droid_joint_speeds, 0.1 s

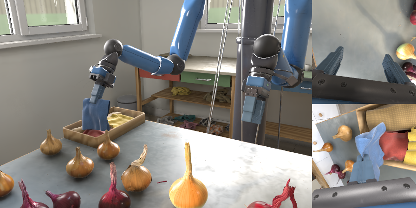R joints 20 16 100 13 -83 -111, 618 -357 149, 57 4 -82, -82 -5 -58, 3. L joints -4 -2 125 -1 -101 -87, 475 195 143, 38 0 -93, 93 0 38, 90. Torso joints 656. Base. Camera 1262 435 452, -75 -58 -31, -60 80 -3

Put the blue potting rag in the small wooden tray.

[0.05, -0.16, -0.01, 0.11, 0.31, -0.10, 0.96, 0.00, 0.00, 0.00, 0.00, 0.00, 0.00, 0.04, 0.000, 0.000, 0.000, 0.00]
